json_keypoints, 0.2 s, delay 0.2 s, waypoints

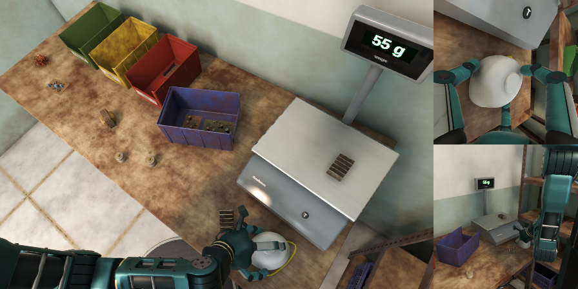R 83 -407 42, -6 -72 -70, -89 -27 36, 88, tips 0 -60 153, 34 19 151, -50 29 152. Camera 17 -359 801, 46 5 -88, -14 -98 -13
{"arm": {"points": [90.1, -320.8, 125.7, 131.2, -392.0, 22.8, 34.6, -421.6, 61.7], "thumb": [0.0, -60.3, 152.6], "index": [33.6, 19.4, 151.3], "middle": [-50.4, 29.1, 152.3]}}

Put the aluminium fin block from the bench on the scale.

{"arm": {"points": [90.1, -320.9, 127.8, 141.9, -388.6, 20.5, 23.8, -424.9, 68.0], "thumb": [0.0, -71.9, 152.6], "index": [51.0, 29.2, 152.3], "middle": [-60.6, 34.8, 152.3]}}
